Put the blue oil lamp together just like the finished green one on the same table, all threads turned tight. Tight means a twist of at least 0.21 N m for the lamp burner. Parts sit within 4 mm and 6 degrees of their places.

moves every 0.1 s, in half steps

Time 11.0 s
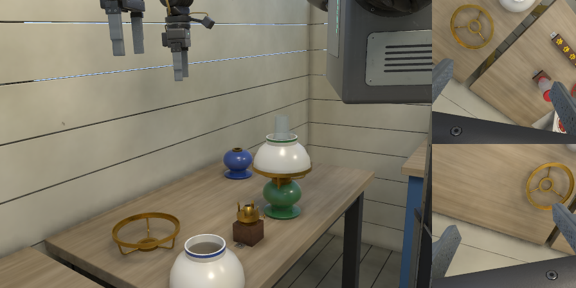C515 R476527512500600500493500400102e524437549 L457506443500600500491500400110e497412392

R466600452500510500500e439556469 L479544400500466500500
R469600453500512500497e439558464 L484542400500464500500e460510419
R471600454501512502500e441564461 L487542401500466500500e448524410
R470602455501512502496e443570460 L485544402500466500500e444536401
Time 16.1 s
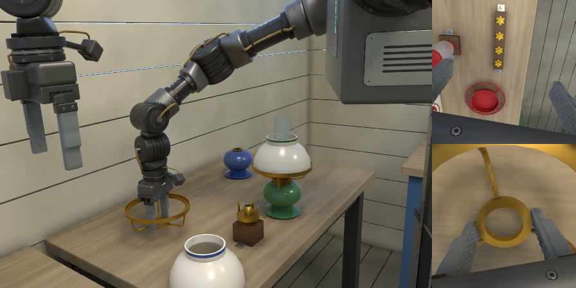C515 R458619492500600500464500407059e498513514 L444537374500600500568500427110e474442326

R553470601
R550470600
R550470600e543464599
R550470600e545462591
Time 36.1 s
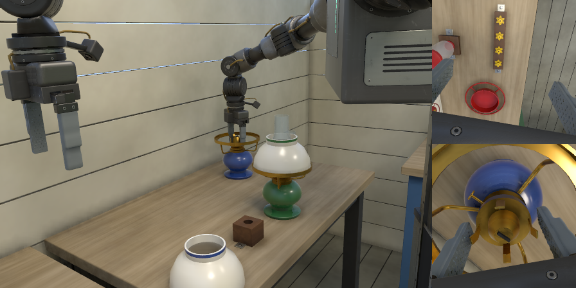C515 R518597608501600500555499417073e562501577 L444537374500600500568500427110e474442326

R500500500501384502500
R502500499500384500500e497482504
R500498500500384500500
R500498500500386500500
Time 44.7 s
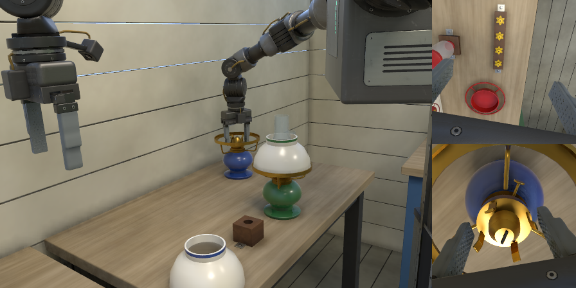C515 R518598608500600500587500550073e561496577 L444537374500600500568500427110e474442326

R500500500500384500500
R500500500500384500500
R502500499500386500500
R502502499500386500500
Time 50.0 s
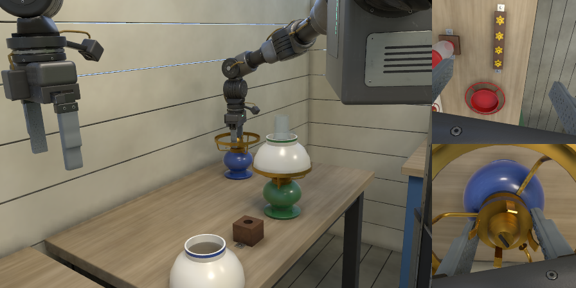C515 R518599607500600500463500407059e562505576 L444537373500600500568500427110e475442326

R498506501500510500500
R500506500500510500500
R501506502500510500500
R501508502500510500500
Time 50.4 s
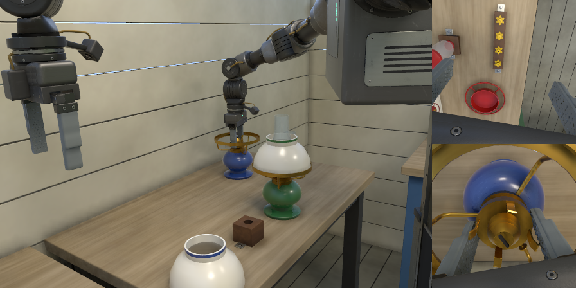C515 R518599607500600500458500409059e562505576 L444537373500600500568500427110e475442326

R500508500500510500500
R500510500500510500500
R500510500500510500500
R498510501500510500500
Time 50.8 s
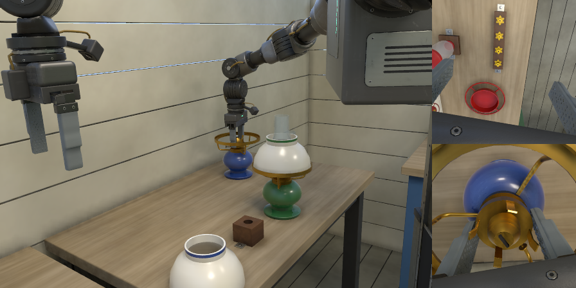C515 R518599607500600500453500412059e562505575 L444537373500600500568500427110e475442326

hold
hold
R498512501500502500519
hold
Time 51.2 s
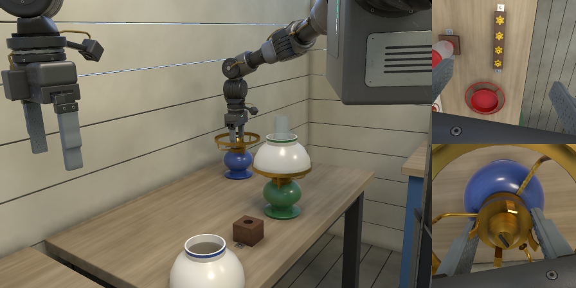C515 R518599607500600500451500413061e562505575 L444537373500600500568500427110e475442326

hold
R499500503500502500500
R502492499
R502472499
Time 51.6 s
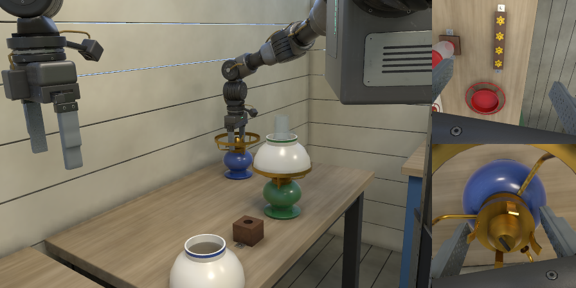C515 R518601608500600500450500413078e562506575 L444537374500600500568500427110e475442326

R502450499
R509428500
R525418500500500500497
R556432500
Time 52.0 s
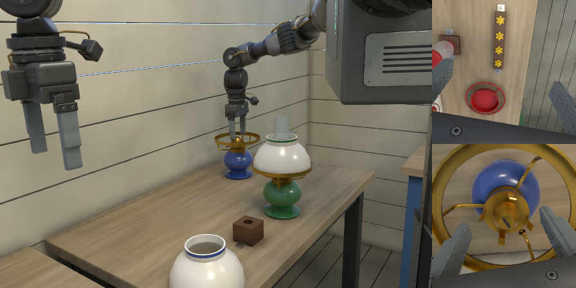C515 R519590608500600500450500413078e568499578 L444537374500600500568500427110e475442326

R587456498
R609476497
R616484498
R619486499
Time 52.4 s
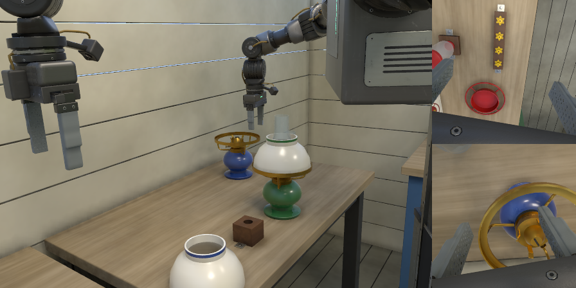C515 R539581607500600500450501413075e588488581 L444537374500600500568500427110e475442326

R618488497498500501497
R616488498
R609490497
R580500499e544456488
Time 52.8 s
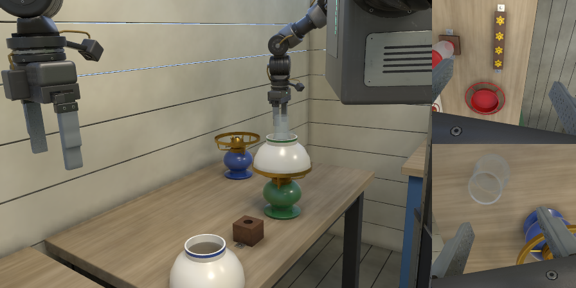C515 R563579607500600500450500413072e603473579 L444537374500600500568500427110e475442326

R546512498
R518514500
hold
hold
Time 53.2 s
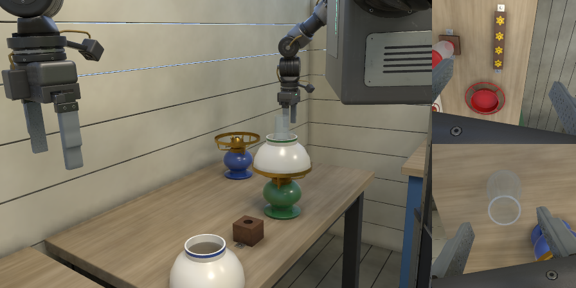C515 R569581606500600500450500413072e606471578 L444537374500600500568500427110e475442326

hold
hold
hold
R501518497
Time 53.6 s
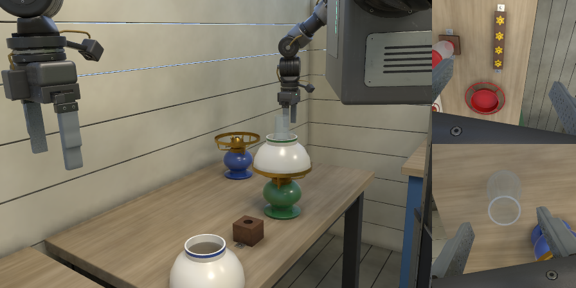C515 R569581606500600500450500413072e606471578 L444537374500600500568500427110e475442326

R503536496
R503548496
R502548499502500499500
R500540500
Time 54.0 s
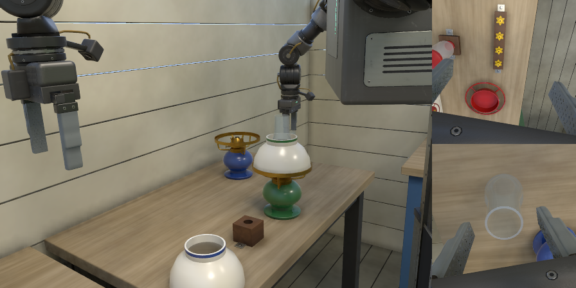C515 R569589606500600500450500413072e604475579 L444537374500600500568500427110e475442326

R499530498
R502514499
hold
R500500500
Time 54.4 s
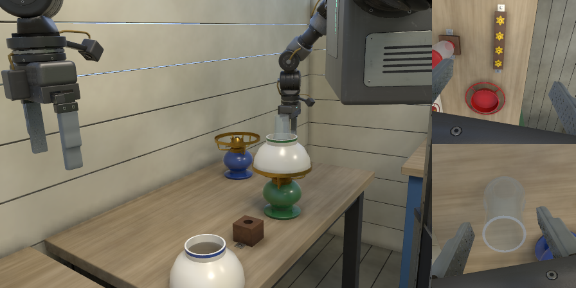C515 R569593606500600500450501413072e602477580 L444537374500600500568500427110e475442326

R500500500500500500460
R499500498500500500460
R499500498500500500460
hold
R500498500500500500460
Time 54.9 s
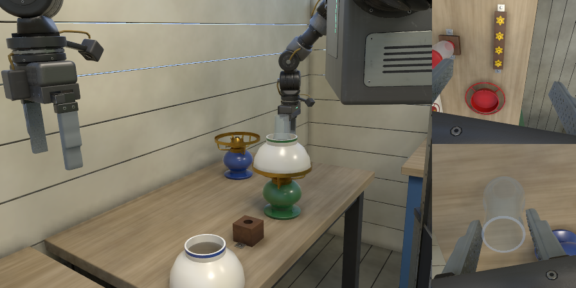C515 R569593606500600500450501413043e602477580 L444537374500600500568500427110e475442326

R500498500500500500460
R500500500500500500490
R500500500500500500490
R500500500500500500490
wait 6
Re494494501 Le500500500
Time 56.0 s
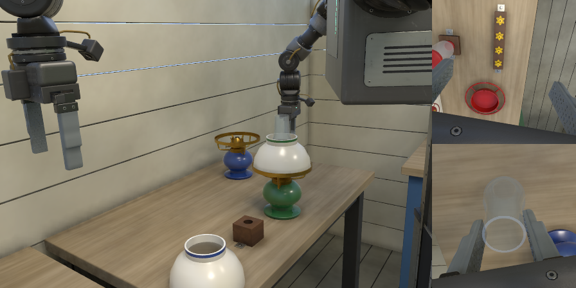C515 R569593606500600500450500413043e602478580 L444537374500600500568500427110e475442326

hold
hold
Re492492502 Le500500500
hold
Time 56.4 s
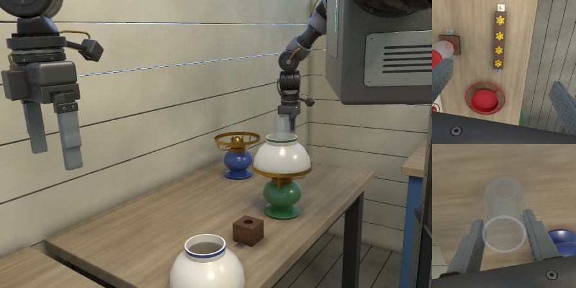C515 R569593606500600500450500413043e601476580 L444537374500600500568500427110e475442326

Re489490501 Le500500500
hold
Re489490501
hold
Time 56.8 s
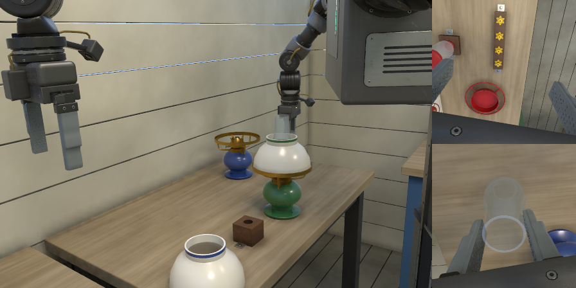C515 R569593606500600500450501413043e599475580 L444537374500600500568500427110e475443326

R500492500e485482501
R497474504
R491450514
R477430534
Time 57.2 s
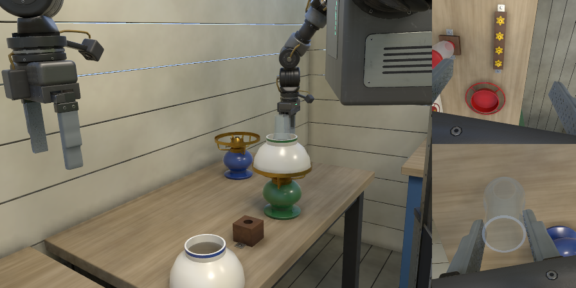C515 R568589607500600500450500413043e597469580 L444537374500600500568500427110e475443326

R467420553
R458418567
R454418567
R451416562
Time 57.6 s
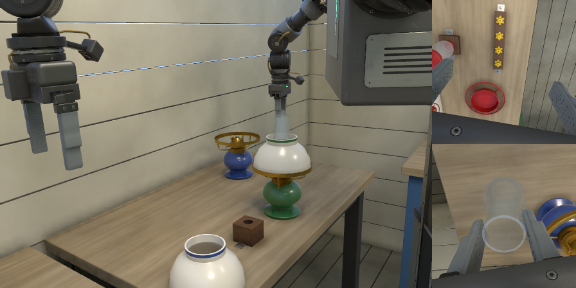C515 R561572619500600500450500413043e594467580 L444537374500600500568500427110e475443326

R451412553e449480502
R449408545
R438408537
R427422525
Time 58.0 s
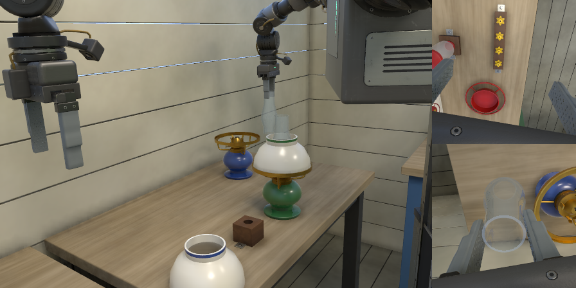C515 R551555629501600500450500413043e582460580 L444537374500600500568500427110e474442326

R415442506
R407464478
R409480451
R417486428
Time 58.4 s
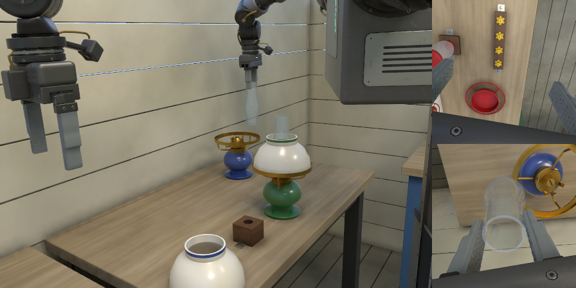C515 R533547626501600500450501413043e568454577 L443537374500600500568500427110e475442326

R427488416
R438496415
R450508427
R472524456
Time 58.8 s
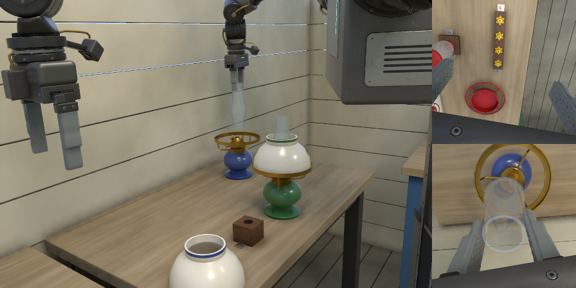C515 R520546610501600501450501413043e566451576 L444537373500600500568500427110e475442326

R488532481
R498522496
hold
hold
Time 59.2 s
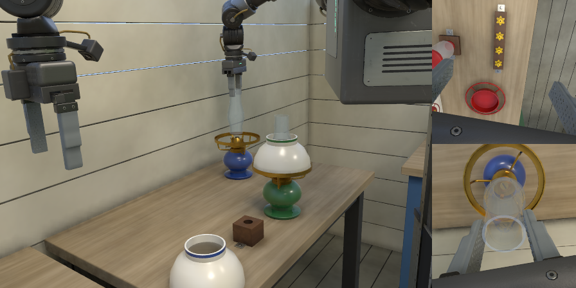C515 R518551608501600500450500413043e565453576 L444537374500600500568500427110e475442326

hold
hold
hold
R500512500
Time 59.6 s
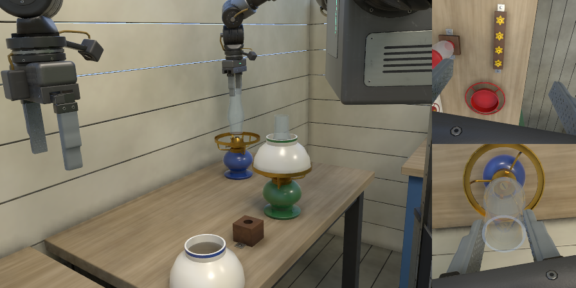C515 R518550607501600500450501413043e565453576 L444537374500600500568500427110e475442326

R500524500
R500534500
R500534500
R500534500
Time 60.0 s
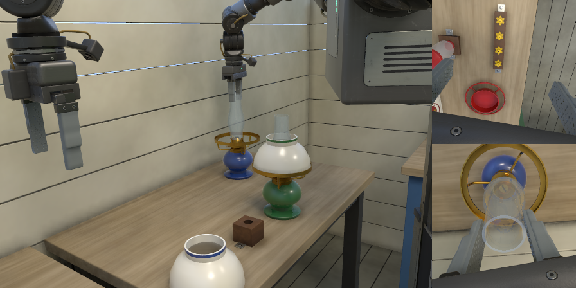C515 R518555607501600500450500413043e563456577 L444537374500600500568500427110e475442326

R500532500
R500520500
hold
hold
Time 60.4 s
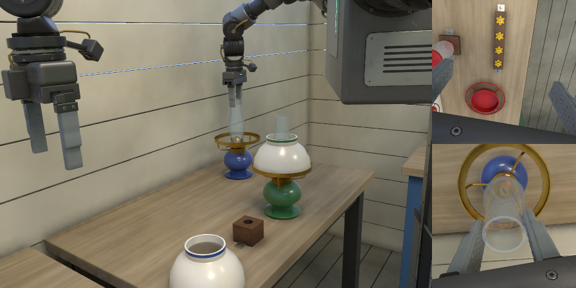C515 R518560607501600500450501413043e562458577 L444537374500600500568500427110e475442326

hold
hold
R499502498500500500521
hold
hold
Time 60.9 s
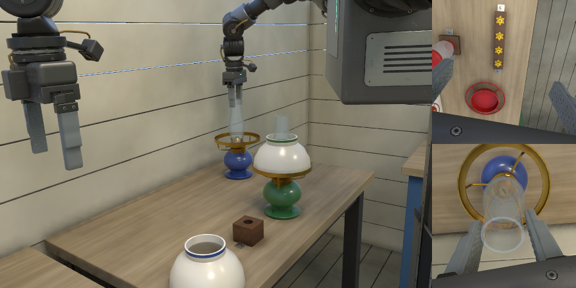C515 R518560607501600501450501413046e563458577 L444537374500600500568500427110e475442326

R500502500
hold
hold
R502488499
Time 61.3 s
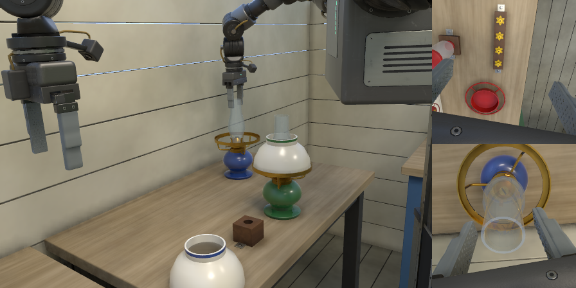C515 R518561607501600500450501413064e563458577 L444537374500600500568500427110e475442326

R502468499
R499444494500500500504
R501426484
R500422462500500500516
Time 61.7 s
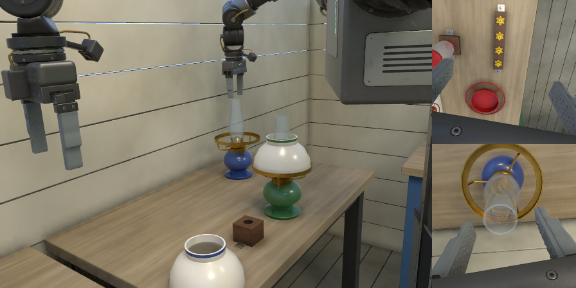C515 R518549605500600501450501413075e566453576 L444537374500600500568500427110e475442326

R500432435
R499442415499500498513
R498448406
R498452406499500498512
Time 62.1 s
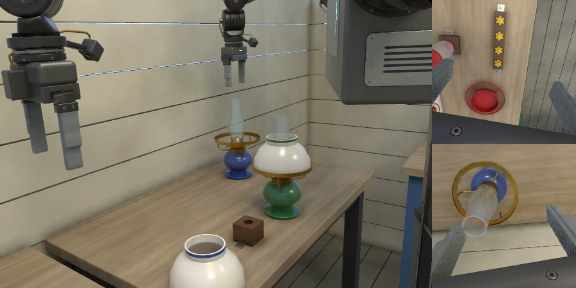C515 R517537588500600501450501413100e572446575 L444537374500600500568500427110e475442326

R498452409
R498458422497500499505
R498468440
R500480462
